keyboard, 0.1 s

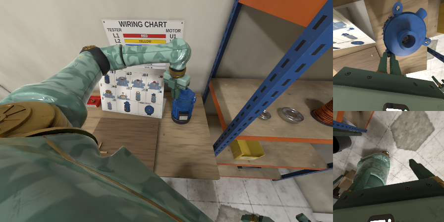R 351 606 -85, 1 100 -1, 73 -1 -68, 110. L 44 379 419, 0 100 0, 83 0 -55, 9. Base. Head 36 50. Camera 593, 0 77 64, 100 0 0

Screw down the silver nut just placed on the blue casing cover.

L> a1 w1 e12 x9
